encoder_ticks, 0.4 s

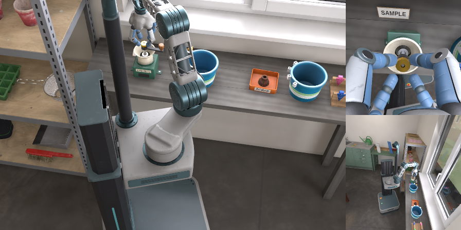R joints -45 -60 20 87 0 73 168, 68 512 195, 0 0 -100, 46 -89 0, 38, tips 0 -28 156, 28 0 157, 0 29 157, -29 0 157. Torso joints 519. Base. Camera -65 -921 1494, 11 61 -79, 98 -19 -1
1534,1360,2275,3037,2053,2878,3959,38,0,-28,156,28,0,157,0,29,157,-29,0,157,519,0,0,2048

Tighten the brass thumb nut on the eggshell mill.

1565,1236,2097,3133,2244,2749,3778,113,0,-70,157,69,0,157,0,69,158,-69,0,158,519,0,0,2048
